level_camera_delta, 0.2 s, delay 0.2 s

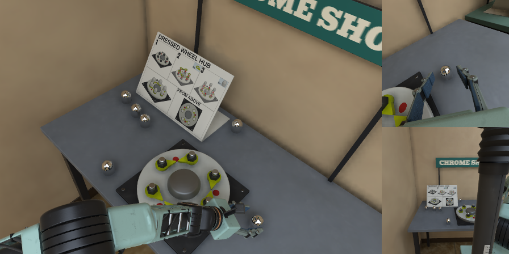R 235 869 411, 72 63 30, 38 0 -92, 69. Base. Camera 951, 4 74 67, 100 -6 0

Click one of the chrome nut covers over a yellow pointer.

R515524507 B500500500
